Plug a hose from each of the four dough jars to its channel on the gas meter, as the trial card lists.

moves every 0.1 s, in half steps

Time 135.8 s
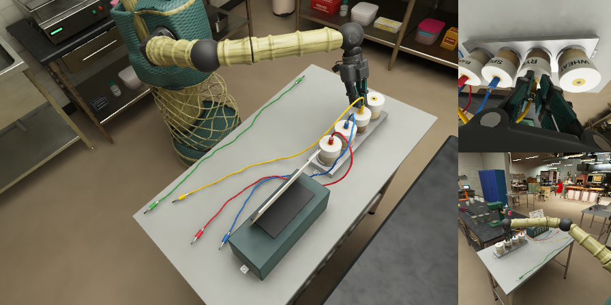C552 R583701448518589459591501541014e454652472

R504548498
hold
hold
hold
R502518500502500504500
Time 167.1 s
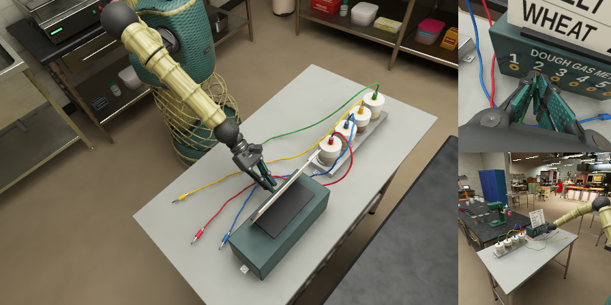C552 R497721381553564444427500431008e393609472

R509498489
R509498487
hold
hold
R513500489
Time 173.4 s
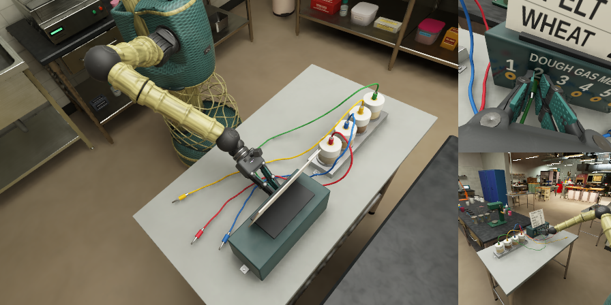C552 R501723377561546436428500431014e372632453

hold
R500498500
hold
R500496502
R493482509502502500500
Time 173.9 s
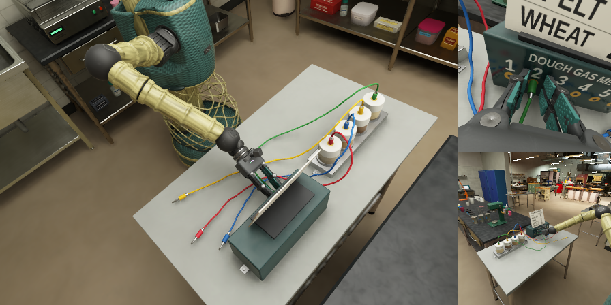C552 R500723376561546436427500431030e373631454

R481466515502506502509
R469452510504516504500
R460448499509526507500
R457454487511532509500
R456460479513534509500
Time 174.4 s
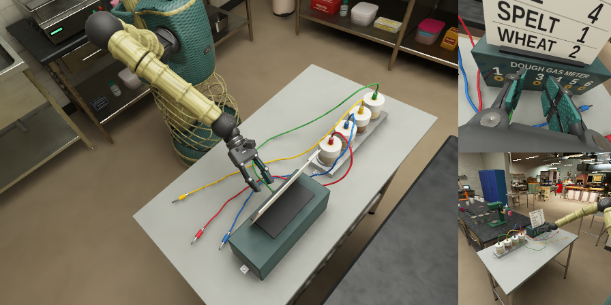C552 R491712376545554429415501447039e380613467

R456466471511536507500
R456470469508536505500
R456478467508538505500
R458482465506538506500
R459492463504538504500
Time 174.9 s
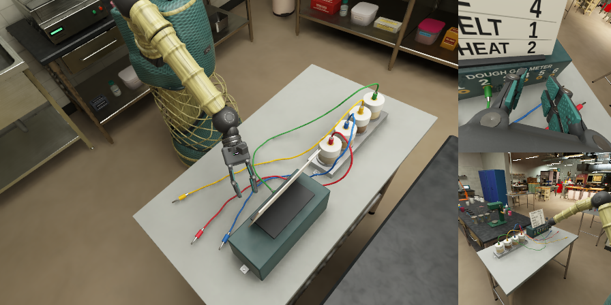C552 R479706368520561423403500475039e404599485

R457500459500538502500
R457504455498538502500
R461506457496536502500
R461506459492536503500
R459506461488536503500
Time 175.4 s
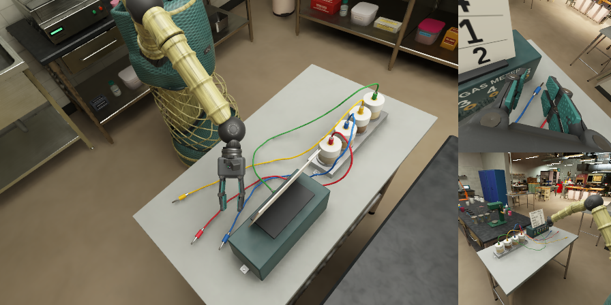C552 R466708355488559420401498513039e413605482

R463518462484534503500
R470530466482532505500e580546493
R478542471482530505500
R484548477482528505500
R489542485486522503500
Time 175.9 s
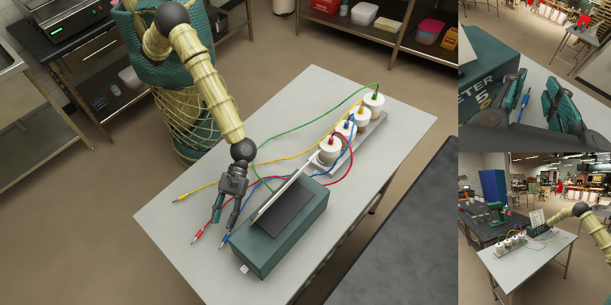C552 R459718346463546419409498541039e432618479

R493528490492514503500
R496512496496508502500
R498506500498504500500
hold
hold
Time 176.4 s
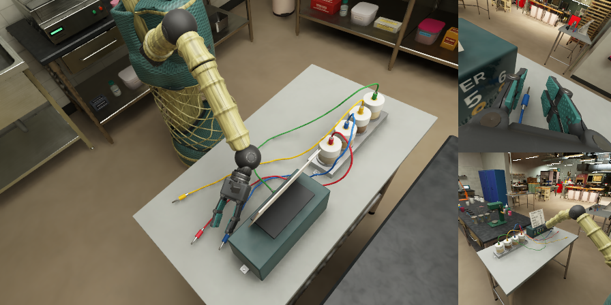C552 R458721345458544421411499546039e437624477

hold
hold
R500498500
hold
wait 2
R502514500498502500491
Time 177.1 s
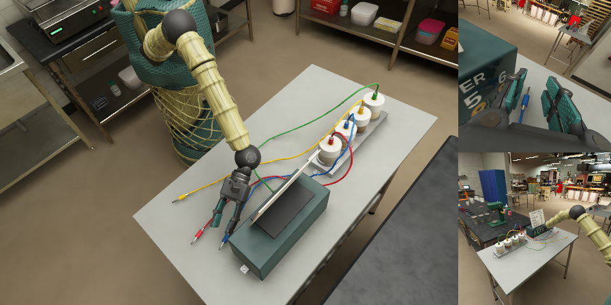C552 R458721345458544421411499546039e436624477

R504532500498506500500
R506550498498508500500
R504558498498508498500
R502548500
R502532500500502500500e516526495
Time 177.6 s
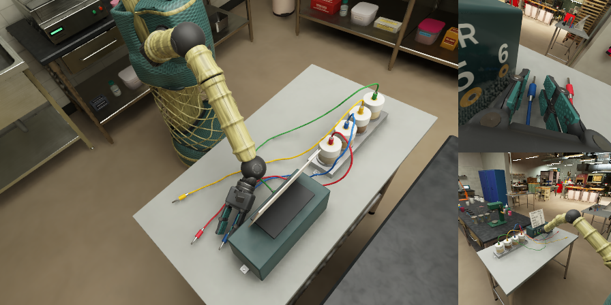C552 R459735344454543423414500552030e441634473

R500514502
hold
R500504502500500500490
R500504502502500500490
R500504502502500500490
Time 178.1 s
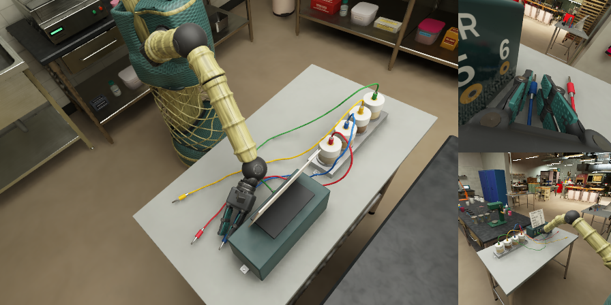C552 R459735345453543423414500552020e443635473

R498504500500500500480
hold
hold
hold
hold
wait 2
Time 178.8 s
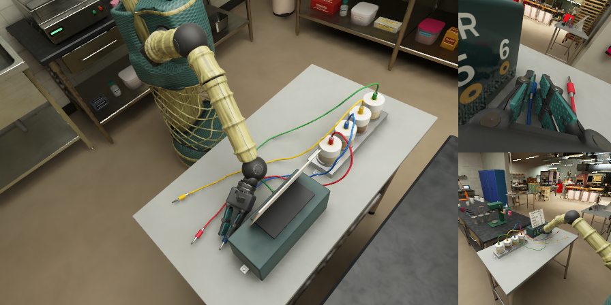C552 R459735345453542422414500552015e443636473

R496486506504496498500
R493464513506492498500
R489432521508486497500
R490412529510482497500
R494408536512476497500
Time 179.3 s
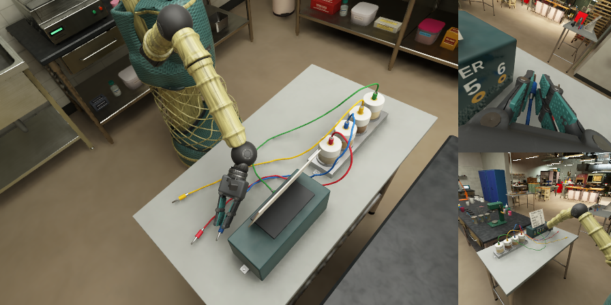C552 R457723349462548421410499543015e434621478

R501416544516472495500e420406539
R515442549516470495500e426424535
R530468554516470495500e436444526
R540492557514468497500
R544502559510466497500
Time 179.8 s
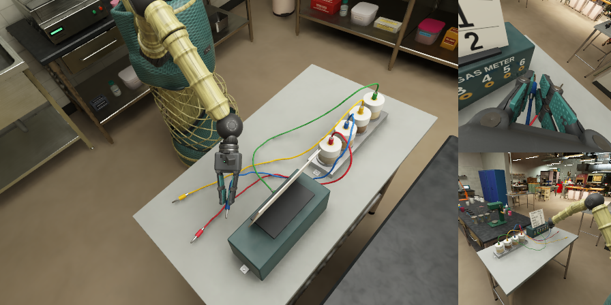C552 R465710364491560421401500511015e416602487

R544506559506464498500
R544506559504464500500
R544510559502464500500
R544510557500464498500
R542512557498464498500
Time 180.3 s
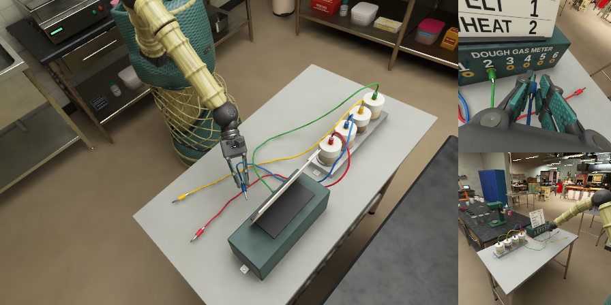C552 R477712380518561423403500477015e407596491

R542514557496466496500
R546518555494466494500
R546518555492464495500
R546518551487466493500e413550430
R547520545487468491500e425562425
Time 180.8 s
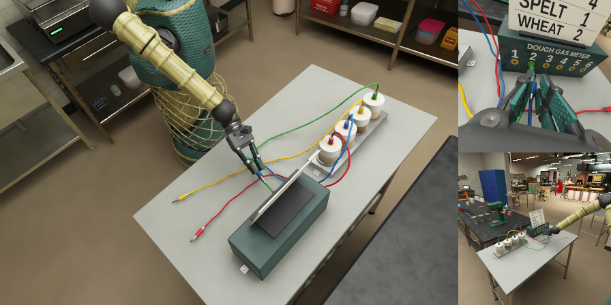C552 R490716396545553428415501447015e386602477

R554528522487468489500e440578420
R556532496487470491500e457588421
R543530483489478493500e472578436
R529520480494486494500e481556455
R517508487
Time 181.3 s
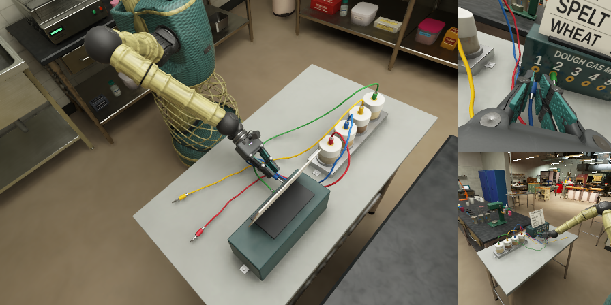C552 R501722394562543435427501431015e377620461

R508504493498498498500
R502504498
hold
hold
R502498502500500500500
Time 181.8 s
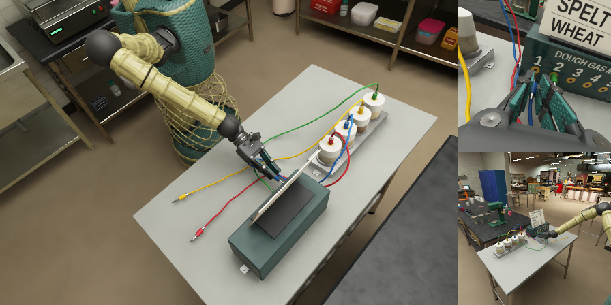C552 R502723393563543435428501431015e376623459

hold
hold
hold
R506498498
R512498493
R513498489
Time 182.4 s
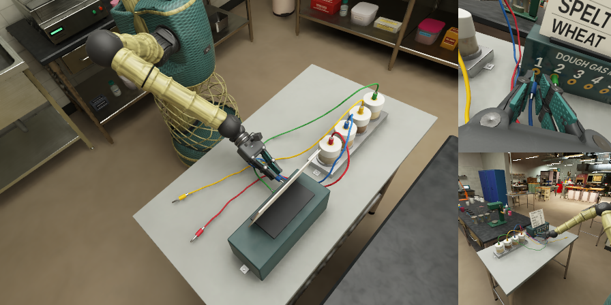C552 R503723393563543435428501431015e377623459

R513498489
R513498489
R517498485
R517498485
R515498487
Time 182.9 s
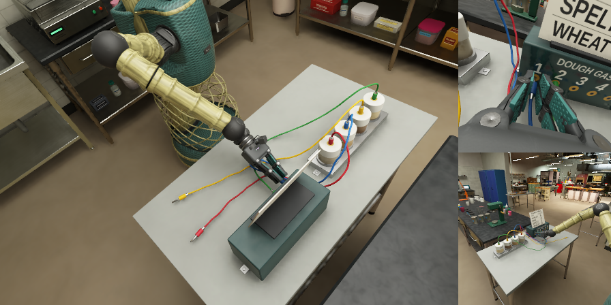C552 R507723389563543435428501431015e381624458

R517498483498500498500
R519500483496500496500
R519500481494500494500
R522500476
R522500476494500494500
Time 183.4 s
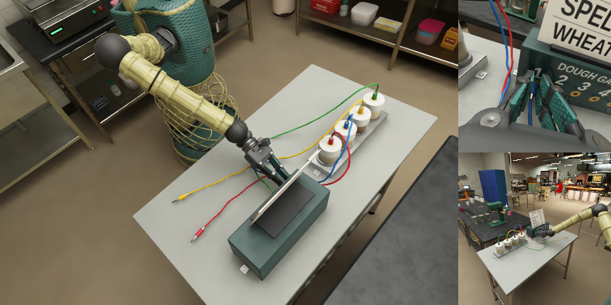C552 R509723386563542435428501431015e383626457

R519500481
hold
R517502483
hold
hold
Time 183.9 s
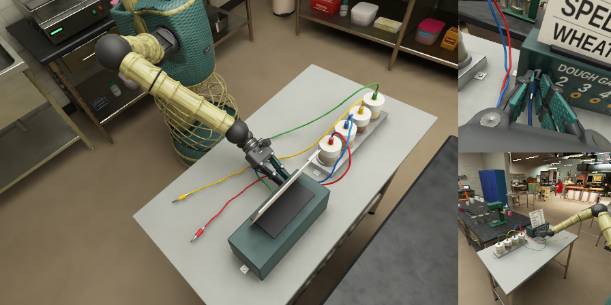C552 R510723386563542435428501431015e384627457

R511500489498500496500e506506498
R506498496500500500500e504496504
R502498502e500498502
R498498506e494502498
R498498506e492504497
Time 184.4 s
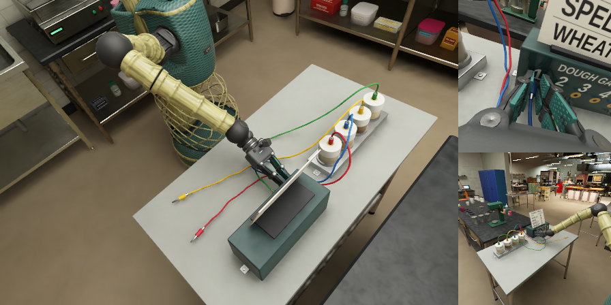C552 R510723386563542435428501431015e385625458

Re496502498
hold
hold
R500498504
R502498502502500500515
hold
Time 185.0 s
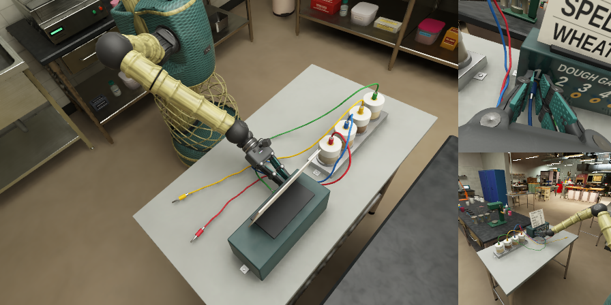C552 R510723386563542435428501431015e385625458

hold
hold
R498496502
R491482509500502502500
R479468513502506502510
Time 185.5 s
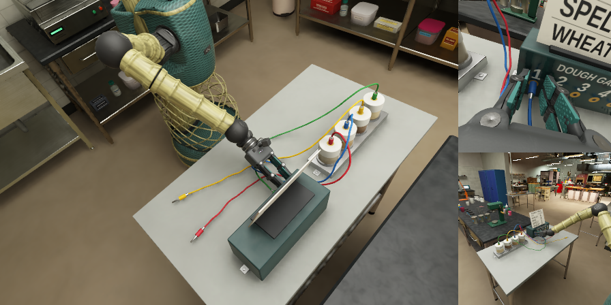C552 R509722386563543435428501431030e384623459

R460460505506516504500
R445466488511526507500
R440476474511532509500
R440484466511536509500
R437488462513538507500
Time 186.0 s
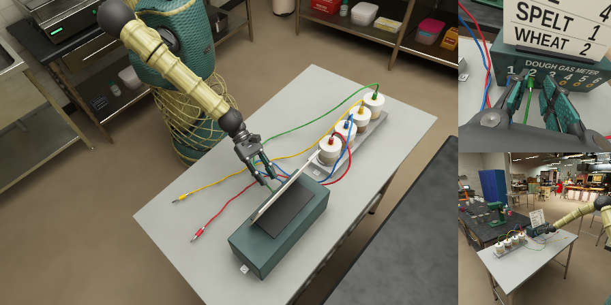C552 R495714382544552427414502450034e393606474

R437490462511538507500
R437490464508538505500
R437490464508538505500e603478569
R435494464506540504500e602490561
R440494466502540502500
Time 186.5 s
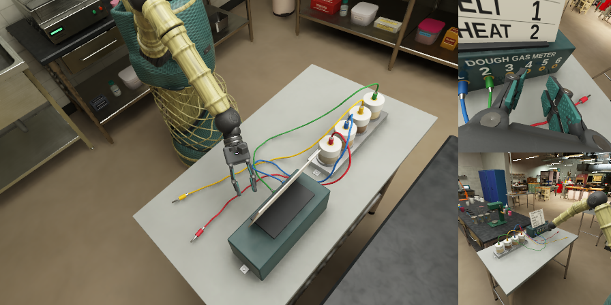C552 R477713372515560421402501483040e416599491

R438498466500540504500
R433498464500540502500
R436500466498538502500
R434498466494538504500
R436498468492538505500
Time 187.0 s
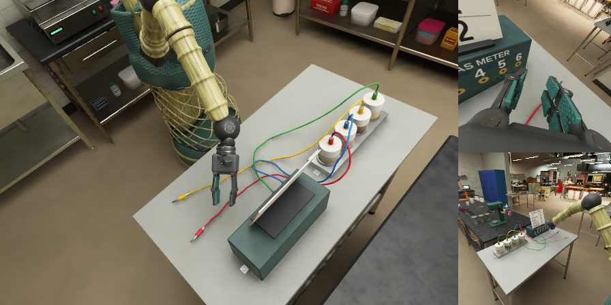C552 R459713362484560421402499519040e423602491

R438500468490538505500e529528484
R440502468488536505500e539534485
R442508470486534507500
R448520473486534507500
R454532477486532507500
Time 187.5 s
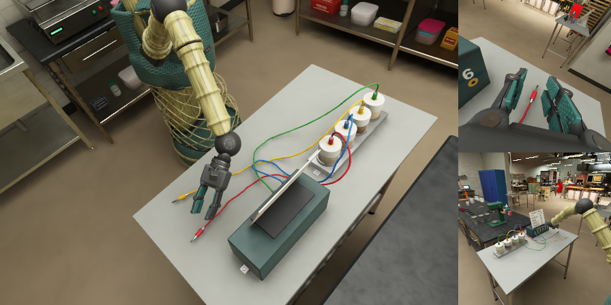C552 R442715354455550426414498551040e432612485

R467534484488524505500
R479526491492516503500
R488512497494510502500
R494506498
hold
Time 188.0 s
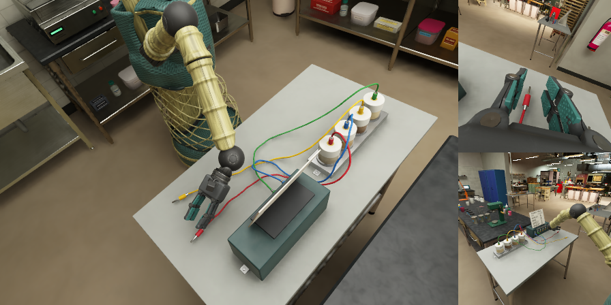C552 R436721351444544430422500563040e438621481

R500500500
R500500502500502500500
hold
hold
hold
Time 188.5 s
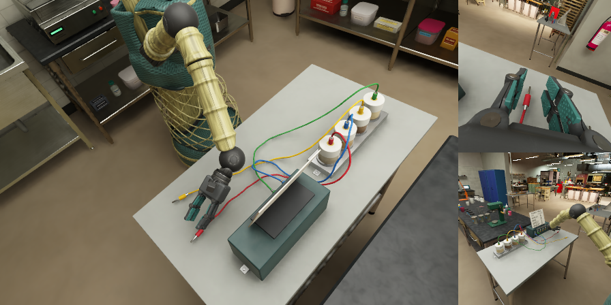C552 R436722351443544431423500563040e438621481

hold
R500512502500500500490
R502530500500502500500
R504546500
R504554500500504500500
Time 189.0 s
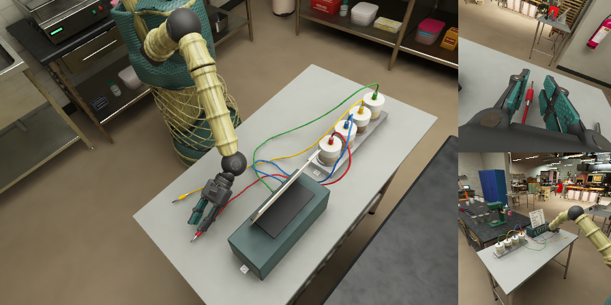C552 R437729351442544431423499564030e440625479

R502546502
R500532502
R500514502
Re508504503
R500500500500500500470
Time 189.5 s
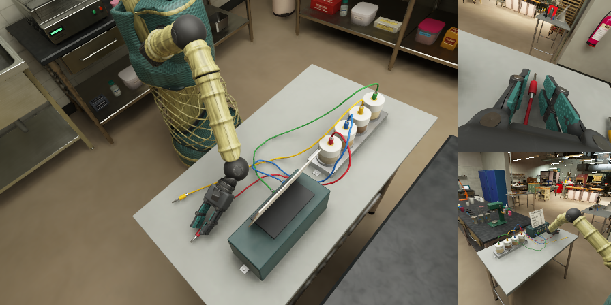C552 R437735351441544432424500565029e443630477

hold
hold
hold
hold
hold
R500484504502494498500
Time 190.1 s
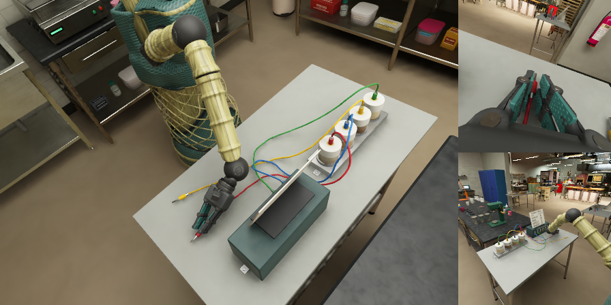C552 R437735351442544432424500565015e443630477

R501464508506486498500
R501440514510476495500
R503426518512470493500
R505430518514468493500
R509444515514466493500
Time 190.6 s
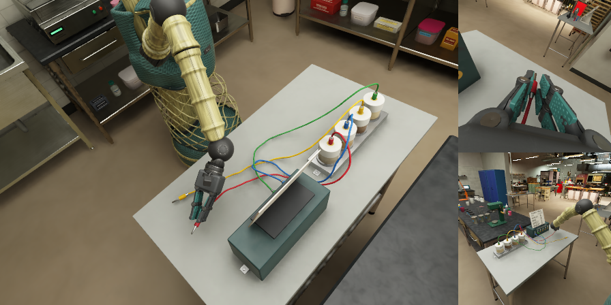C552 R438719355463554424410499543015e430612484

R515466515514464495500
R521482519512464495500
R527492518508464495500e467470516
R527498518506464498500
R527502518504464500500
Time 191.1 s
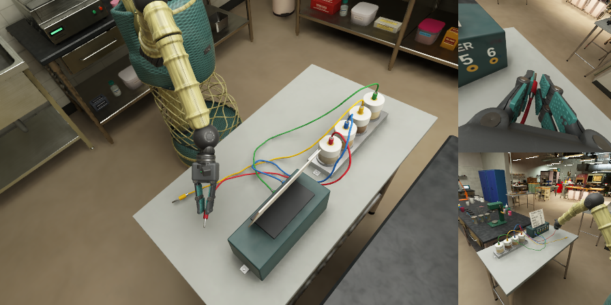C552 R445716359492561421400500509015e417601489

R523502516502462500500
R523506516502462500500
R523506516500462498500
R525506512496462498500
R525508512496462496500
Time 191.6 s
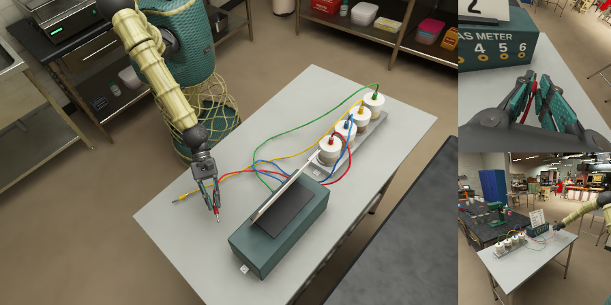C552 R452717364521560423404500474015e392600481

R527508512494462494500
R527508512492462495500
R526512506489464493500
R530514498487464491500
R533516486487466491500
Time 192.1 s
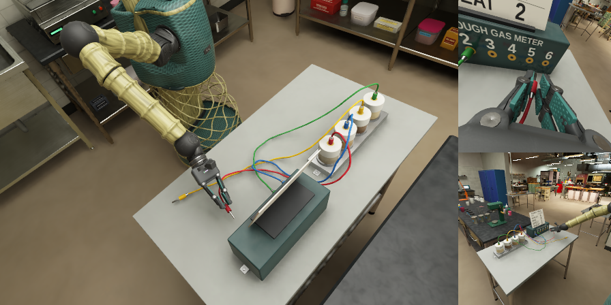C552 R461720365550551430418501442015e357616465

R532516476487468491500
R526514474489474493500
R517508481494482496500
R509502489496492498500
R506498498498496498500
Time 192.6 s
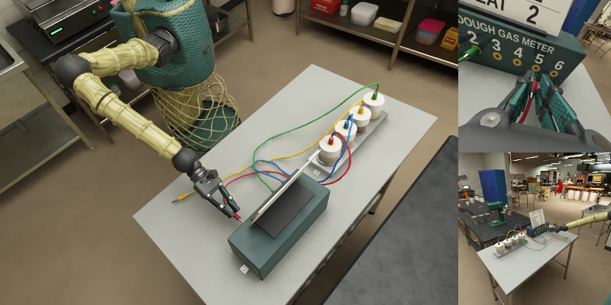C552 R465723359564544437429500429015e343636455

hold
R502494506
hold
hold
R502498504
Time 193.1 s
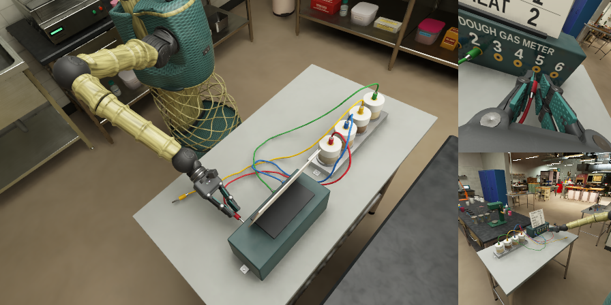C552 R466722359564544437430500429015e343636456

hold
hold
hold
hold
hold
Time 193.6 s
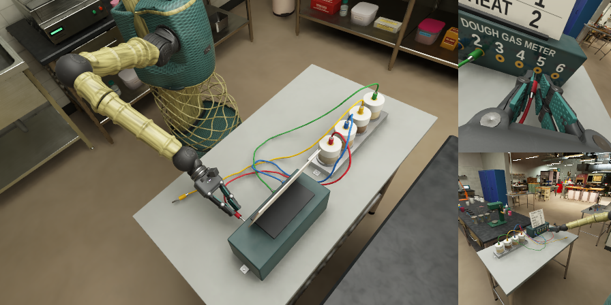C552 R466722360564544437430500429015e342637455

R496506494
R498504496
R500502498
R500498502
hold
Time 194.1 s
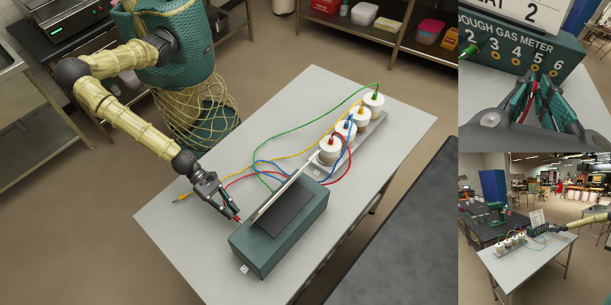C552 R465724358564544437430500429015e342639454

hold
hold
R510494503
R518490501498498500500
R518494495
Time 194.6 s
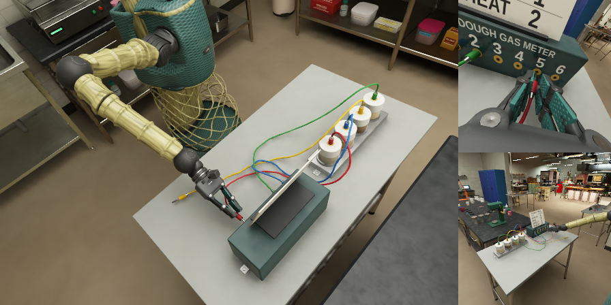C552 R468722358564544437430500428015e344637455

R513500491
R513500485
R513502481
R517498481
R522500474
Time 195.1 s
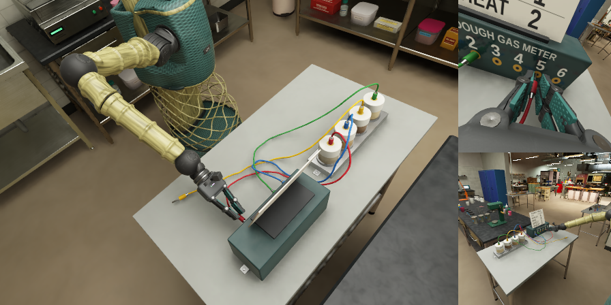C552 R469722356565546439431500428015e348637454

R528500470494502494500e515526483
R538500465e512540477
R544498463491502493500e508550473
R549500459487502491500e506558470
R506508496500500500500 B500500500
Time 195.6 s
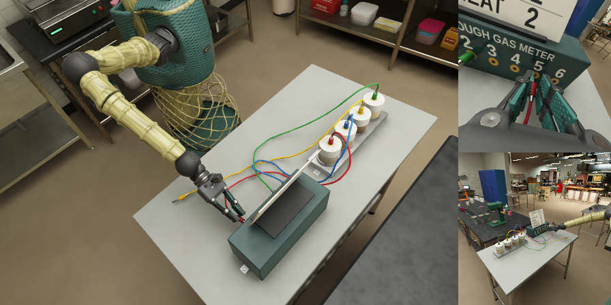C552 R470722355564547439431500428015e351636453

hold
hold
R500496502
R496494500
hold
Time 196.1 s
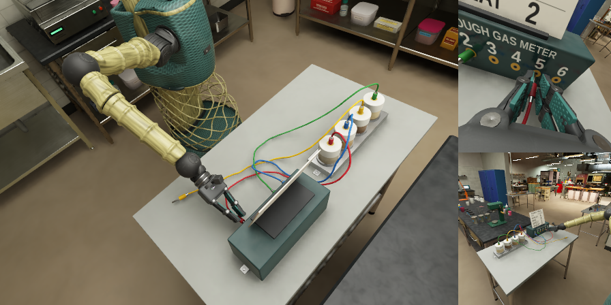C552 R469724355564547440431501428015e351636454

R498498502
R502500500
R502500502
R502496506
R499492508
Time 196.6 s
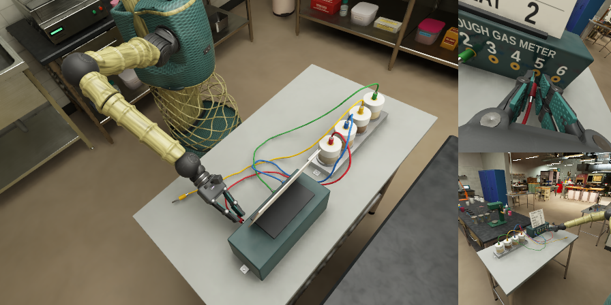C552 R469724355564547439431501428015e350636454

R498492506
hold
hold
hold
hold
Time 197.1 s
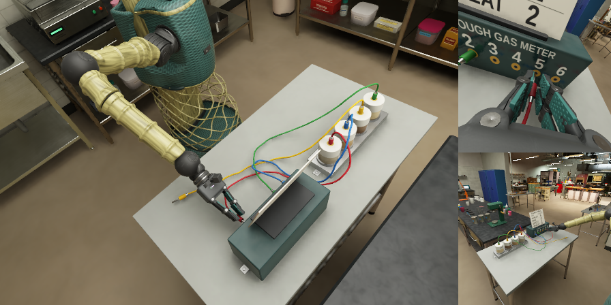C552 R469723355564547439431501428015e350635454

hold
hold
hold
R502494506
R505492508
R505492508
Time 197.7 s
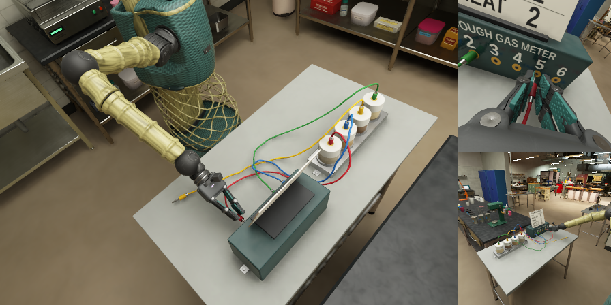C552 R469723356564547439431501428015e350635455

hold
hold
hold
R500500502502500502500
R500500500502504504500
R502500500504508504500
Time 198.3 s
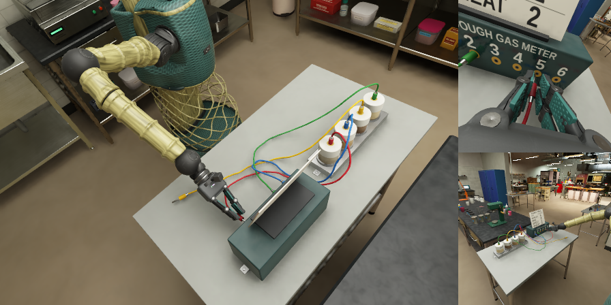C552 R469723356563549439430501428015e352632455

R502502500504508506500
R502500500504506506500
R504498500
R504498498
R504500494
